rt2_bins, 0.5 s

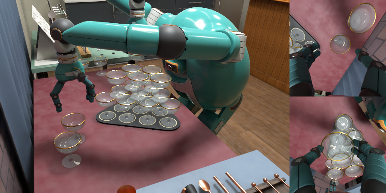R 287 -92 953, 1 0 -100, -60 80 -1, 71, tips 0 -46 145, 12 42 147, -12 43 147. L 627 67 884, -1 0 -100, 99 12 -1, 92, tips 0 55 145, 12 -54 147, -12 -54 147. Base. Camera 803 760 1290, -48 -73 -49, -84 54 1

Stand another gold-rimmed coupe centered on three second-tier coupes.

0 112 149 116 126 127 175 141 128 128 128 128 128 128 128 128 128 139 123 96 128 128 128 67 128 128 128 128 128 128 128 128 128 128 128 128
